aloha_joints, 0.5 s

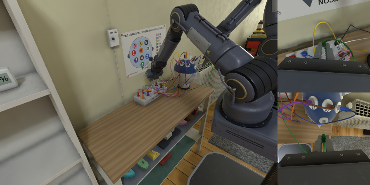R joints 13 19 29 135 -82 47 -111, 386 -223 231, 38 -25 -89, 11 -94 31, 11. L joints -24 67 -16 79 -28 2 20, 670 8 125, 59 -22 -78, -37 -93 -3, 10. Torso joints 555. Base. Camera -1 703 577, 66 -56 -50, -68 -73 -9
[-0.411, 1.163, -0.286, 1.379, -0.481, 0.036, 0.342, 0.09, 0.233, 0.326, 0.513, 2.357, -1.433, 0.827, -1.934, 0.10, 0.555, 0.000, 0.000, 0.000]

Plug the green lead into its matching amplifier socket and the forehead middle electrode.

[-0.472, 1.299, -0.389, 1.351, -0.394, -0.109, 0.414, 0.00, 0.275, 0.383, 0.470, 2.317, -1.516, 0.777, -1.976, 0.00, 0.555, 0.000, 0.000, 0.000]
